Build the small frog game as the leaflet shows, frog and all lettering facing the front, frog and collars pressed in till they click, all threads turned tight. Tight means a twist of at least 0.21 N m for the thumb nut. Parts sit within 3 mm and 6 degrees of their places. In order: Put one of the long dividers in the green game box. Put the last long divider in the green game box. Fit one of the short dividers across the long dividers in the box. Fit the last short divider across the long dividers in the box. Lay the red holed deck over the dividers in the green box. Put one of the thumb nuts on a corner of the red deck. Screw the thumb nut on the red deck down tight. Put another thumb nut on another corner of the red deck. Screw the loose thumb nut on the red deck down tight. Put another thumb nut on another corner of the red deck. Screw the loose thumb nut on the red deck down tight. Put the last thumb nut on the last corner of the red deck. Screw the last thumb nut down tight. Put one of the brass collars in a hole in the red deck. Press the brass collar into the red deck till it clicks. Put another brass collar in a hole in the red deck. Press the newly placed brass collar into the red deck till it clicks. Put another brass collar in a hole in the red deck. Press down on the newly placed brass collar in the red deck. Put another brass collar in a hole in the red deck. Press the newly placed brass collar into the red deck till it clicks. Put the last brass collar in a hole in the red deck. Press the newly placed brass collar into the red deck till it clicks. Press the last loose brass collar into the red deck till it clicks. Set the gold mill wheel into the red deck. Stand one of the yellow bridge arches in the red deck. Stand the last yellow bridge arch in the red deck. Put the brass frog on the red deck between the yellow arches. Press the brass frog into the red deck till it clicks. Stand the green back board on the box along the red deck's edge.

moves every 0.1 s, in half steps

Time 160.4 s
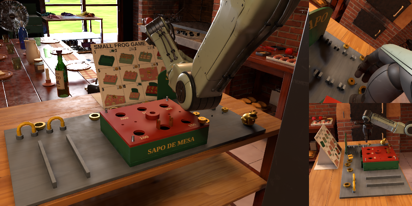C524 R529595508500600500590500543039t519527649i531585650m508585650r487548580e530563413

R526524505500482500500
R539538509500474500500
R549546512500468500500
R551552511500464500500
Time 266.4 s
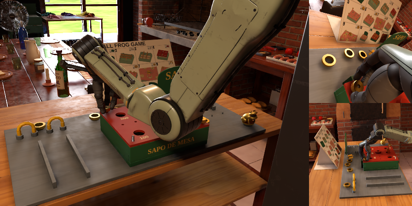C524 R459604475501600500528500596024t519533649i531576650m508576650r486551567e515571389

R500502500500426502500t500497499i500503500
R500502498500428502500r500500501
R500500498500430502500t501500500i500503500m500502500r500498506
R500500500500430502500t501501501r501497508
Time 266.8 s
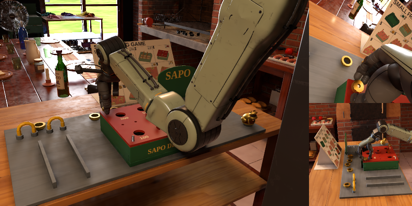C524 R459604475501600500473500596030t519530648i531579650m508580650r486551569e524574386

R500500500500432502500r501497508
R500500500500432502500t500501500r500499506
R500500500500432502500r500500504
R500500500500432502500
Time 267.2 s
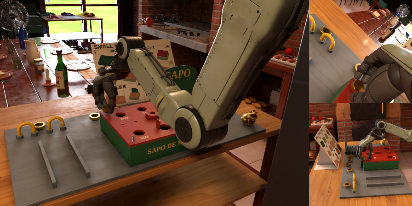C524 R459604475501600501429500570030t519531649i531581650m508581650r486548578e528574389

R500500500498432502500
R500500500498430500500r500500501
R500500502498426500500
R500500502498424502500
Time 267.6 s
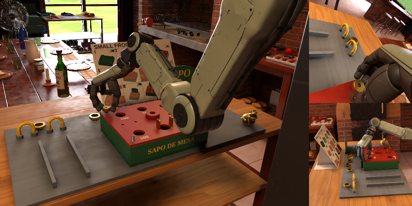C524 R459604475501600501405501530030t519532649i531581650m508581650r487548579e527570399

R500498500498422502500
R500498500498420500500
R498498500498418500500
R498498500498420500500
